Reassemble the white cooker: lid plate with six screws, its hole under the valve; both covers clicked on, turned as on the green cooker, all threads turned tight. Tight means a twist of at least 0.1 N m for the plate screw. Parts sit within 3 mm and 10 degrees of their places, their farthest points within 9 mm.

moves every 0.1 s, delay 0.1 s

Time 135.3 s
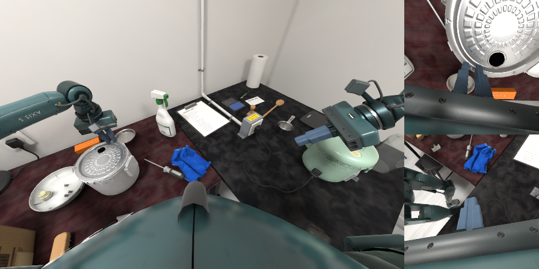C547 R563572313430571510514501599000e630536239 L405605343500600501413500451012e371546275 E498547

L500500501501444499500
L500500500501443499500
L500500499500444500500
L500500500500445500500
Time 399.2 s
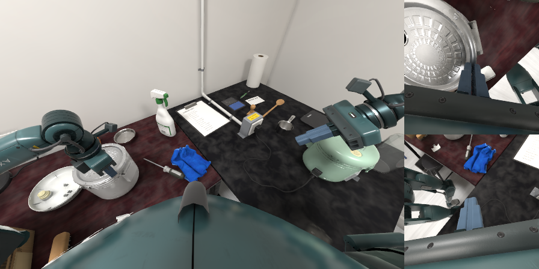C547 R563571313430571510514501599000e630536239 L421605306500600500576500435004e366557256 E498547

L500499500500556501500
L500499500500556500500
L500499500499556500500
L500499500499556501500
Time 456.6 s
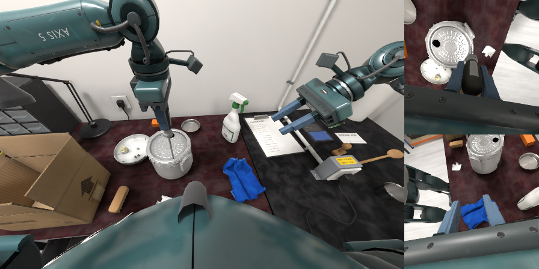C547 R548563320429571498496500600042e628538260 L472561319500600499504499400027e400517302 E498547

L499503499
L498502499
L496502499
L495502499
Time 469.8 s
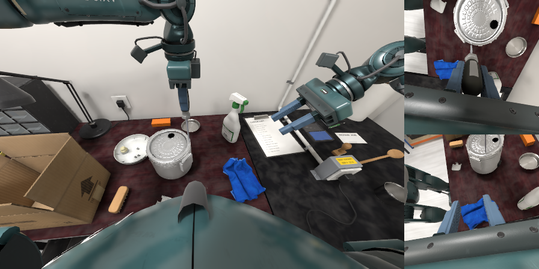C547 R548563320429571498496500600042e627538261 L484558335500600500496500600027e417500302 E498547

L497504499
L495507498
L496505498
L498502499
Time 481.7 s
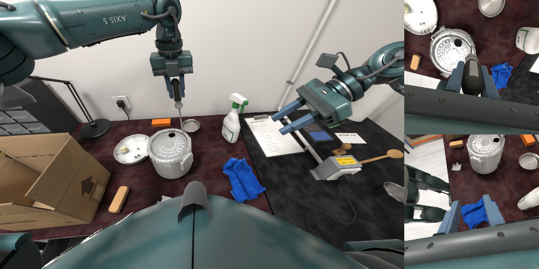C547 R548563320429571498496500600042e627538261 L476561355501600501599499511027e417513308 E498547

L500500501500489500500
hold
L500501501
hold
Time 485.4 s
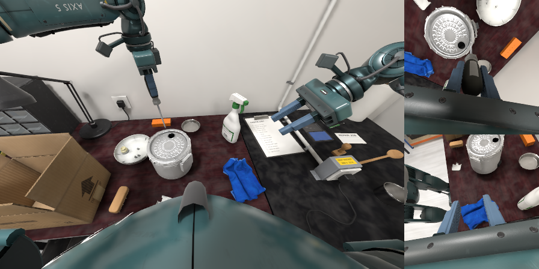C547 R548563320429571498496500600042e628538260 L456559357501600501457500590027e405507301 E498547

L496502498
L492504496
hold
hold
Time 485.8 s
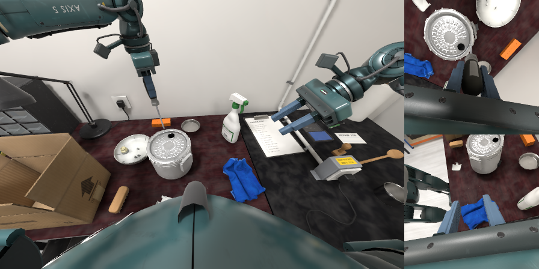C547 R548563320429571498496500600042e628538260 L455560356501600501457500590027e404507300 E498547

hold
L500500500
hold
hold
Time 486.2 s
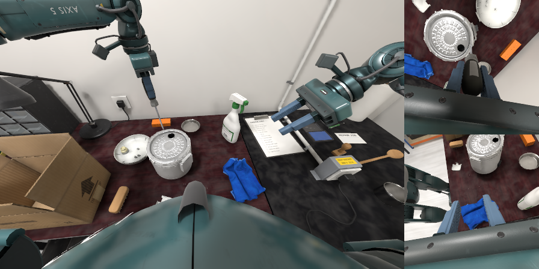C547 R548563320429571498496500600042e627538260 L454560356501600501457500590027e403507300 E498547

L500502500
L500503500
L500504500
L500504500
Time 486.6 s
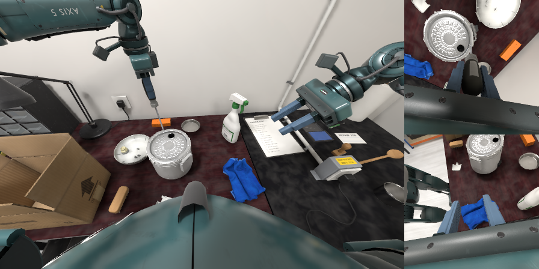C547 R548563320429571498496500600042e628538260 L454561356501600501457500590027e403508300 E498547

L500504500
L500500500
hold
hold
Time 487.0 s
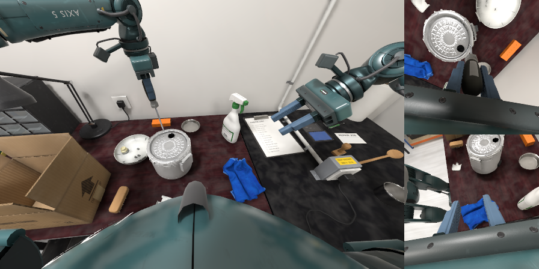C547 R548563320429571498496500600042e627538261 L454561356501600501457500590027e403508300 E498547

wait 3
L500501500
hold
L500502500
hold
hold
L500504501500507500500
L500505501500520500500
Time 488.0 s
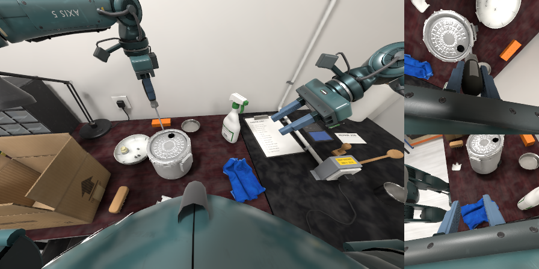C547 R548563320429571498496500600042e628538261 L454561356501600501457500590027e403508300 E498547

L500507502500530500500
L500507502499533500500
L500508503499534501500
L500508503500533501500
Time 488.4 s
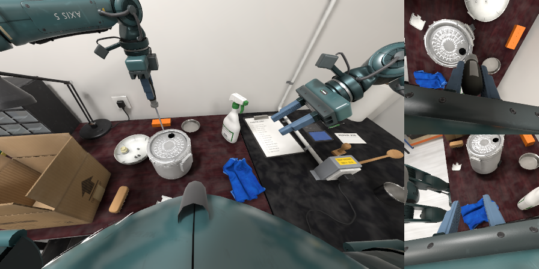C547 R548563320429571498496500600042e627538261 L454561356501600501493499600027e403510301 E498547

L500508502500528500500
L499508502500520500500
L499508502500514500500
L499508502500511500500
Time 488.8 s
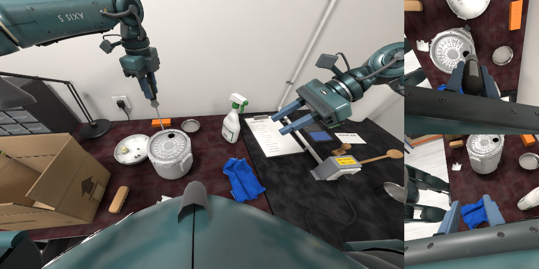C547 R548563320429571498496500600042e627538261 L454561357501600500533499594027e403511302 E498547

L500508502500511500500
L500508502500511500500
L500508502500516500500
L500508502500525500500
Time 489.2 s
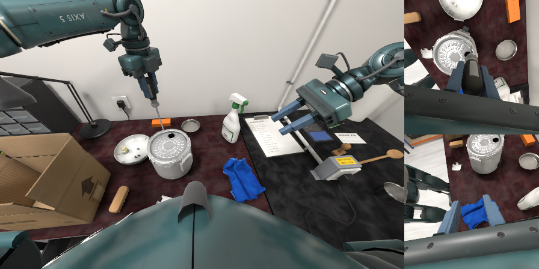C547 R548563320429571498496500600042e627538261 L454561357501600500548500588027e403512302 E498547

L501508502501531500500
L501508502501532500500
L501508503500532500500
L501508503500533500500
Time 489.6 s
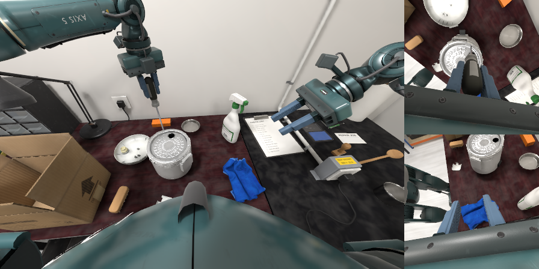C547 R548563320429571498496500600042e627538261 L455561358500600500579499561027e404513303 E498547

L502508502500534500500
L502508501501533500500
L502508501501533500500
L502508501500533499500
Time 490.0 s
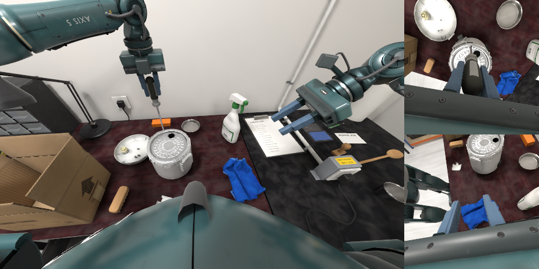C547 R548563320429571498496500600042e627538261 L456561358500600500599500517027e404515304 E498547

L501508501500529499500
L501508501500520499500
L501508501500514499500
L501508501500511499500
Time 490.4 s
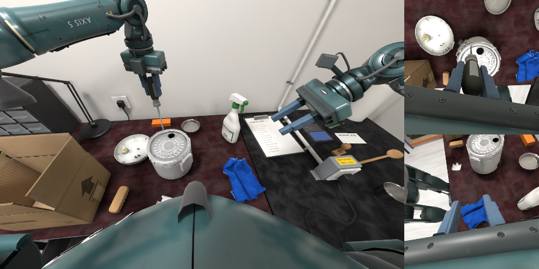C547 R548563320429571498496500600042e627538261 L456561358500600501597500477027e404516304 E498547

L501508501500511499500
L501508501500511499500
L501508501500516499500
L501508500500524499500
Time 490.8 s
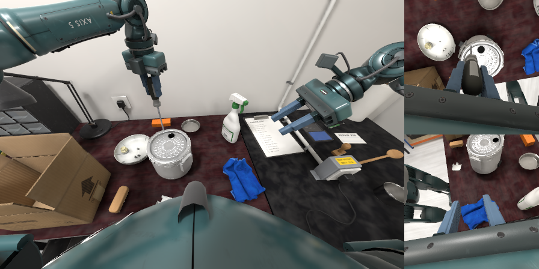C547 R548563320429571498496500600042e627538261 L456561358500600501592500461027e404516304 E498547

L501508500500530499500
L501508500499533500500
L501508500499526500500
L500508500500513500500
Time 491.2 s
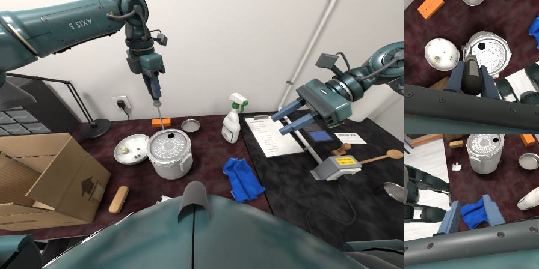C547 R548563320429571498496500600042e627538261 L457561357500600501569500428027e404518305 E498547

hold
hold
hold
L500508501499507499500
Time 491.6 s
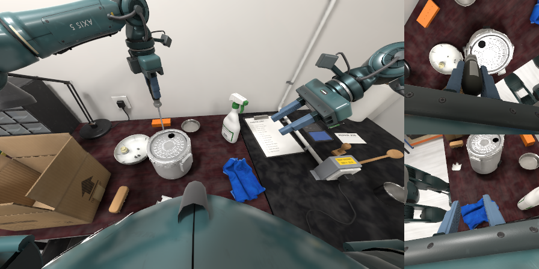C547 R548563320429571498496500600042e627538261 L457561357500600501561501420027e404518305 E498547

L500507499499520500500
L500507498500529500500
L500508498499532500500
L499508499499532500500
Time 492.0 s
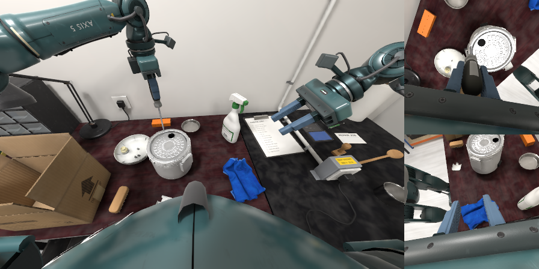C547 R548563320429571498496500600042e627538261 L457561357501600501539501408027e404519305 E498547

L499508499499532500500
L500500501500500500500
hold
hold
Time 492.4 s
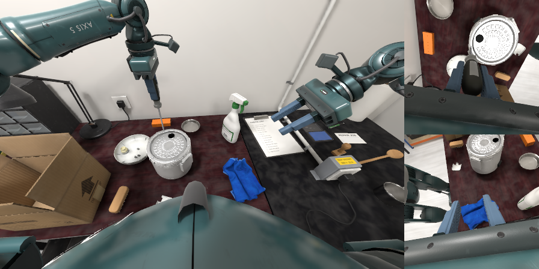C547 R548563320429571498496500600042e628538261 L458561356501600501511501401027e404519305 E498547

hold
hold
hold
L500503500
L500506500
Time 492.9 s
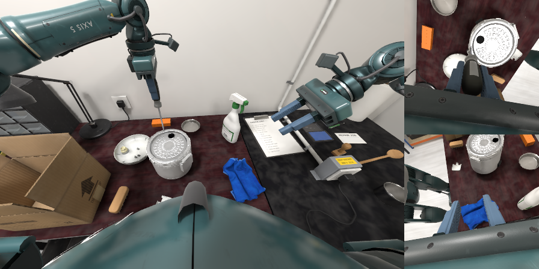C547 R548563320429571498496500600042e628538261 L458561356501600501517501401027e404519305 E498547

L500508501
L499509501
hold
hold
hold
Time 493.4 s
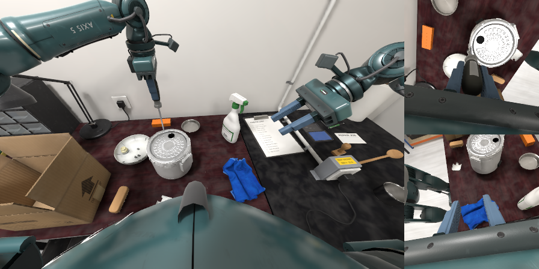C547 R548563320429571498496500600042e627538261 L458561356500600501518501402027e404520305 E498547

L500508501
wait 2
L500501501500500500500
L499503501
L499505501500501500500
L498505500
